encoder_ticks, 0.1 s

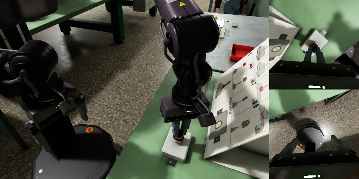R joints -12 -9 -11 120 -30 -113 38, 362 -101 119, 0 0 -100, 0 -100 0, 110. L joints 83 9 -114 51 -66 10 92, 590 108 74, 0 0 -100, -68 -73 0, 14. Torso joints 794. Base. Camera 696 -209 490, -50 59 -63, 79 62 -4
1917,1941,1920,3412,1702,762,2476,110,2992,2154,752,2627,1299,2157,3100,14,794,0,0,2048

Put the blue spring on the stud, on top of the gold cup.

1917,1941,1920,3412,1702,762,2476,110,2991,2153,752,2627,1300,2157,3099,29,794,0,0,2048
